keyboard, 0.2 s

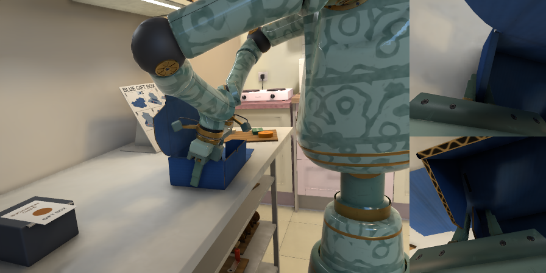R 10 290 1032, -29 95 12, -37 0 -93, 34. L -46 290 810, -32 94 12, 34 0 94, 9. Base. Camera 1173, -2 21 98, 100 8 0

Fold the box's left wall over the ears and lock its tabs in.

R> d8 r31 s4 k1 q1 l3 L> f1 x5
